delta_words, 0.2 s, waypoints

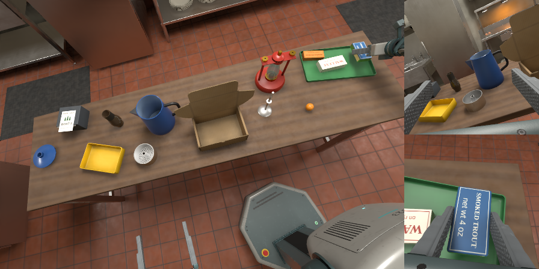R 700 847 696, -5 79 62, 100 0 9, 58. L -193 641 -96, -29 7 95, 93 26 26, 128. Base. Camera 911, -10 94 32, 99 11 0

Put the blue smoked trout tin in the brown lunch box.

R left 68 up 54 near 71 tipnear 10 ccw 5 tipright 2 close 3 L left 1 down 1 B500500500
